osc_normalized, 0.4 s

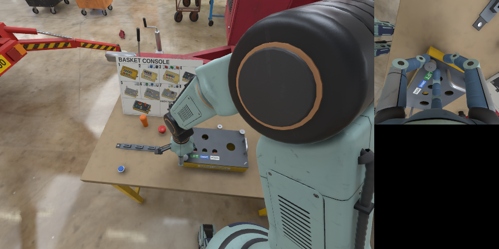R 316 264 78, 0 0 -100, 100 2 0, 31, tips 0 -24 147, 20 12 147, -21 11 146. Base. Camera 42 219 701, 57 5 -82, 10 -100 0

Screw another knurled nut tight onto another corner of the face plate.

[-0.033, -0.062, -0.003, 0.008, 0.003, 0.738, 0.66, 0.000, -0.006, -0.002, -0.023, -0.020, 0.003, 0.025, -0.013, 0.000, 0.000, 0.000, 0.000]
